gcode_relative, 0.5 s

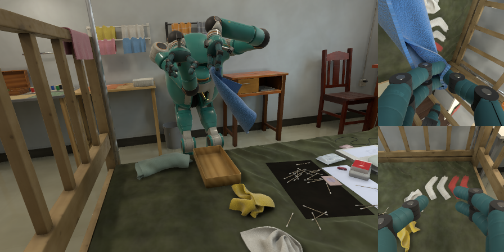R 689 -217 540, 86 -8 -50, -6 -100 5, 35, tips 0 -26 145, 12 25 147, -12 27 146. L 678 -90 539, 69 -21 -70, 73 15 67, 0, tips 0 8 146, 12 -2 146, -12 -2 147. Base. Camera 1448 -365 597, -93 19 -32, 22 97 -6

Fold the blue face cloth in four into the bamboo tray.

T1 G91 G1 X-13.1 Y-12.1 Z-7.6 A0.7 B-1.9 C2.8 S34.9
T1 M100 (thumb) 0.0 -1.2 0.3
T2 G91 G1 X2.6 Y2.5 Z-4.9 A0.9 B0.4 C-0.5 S0.0
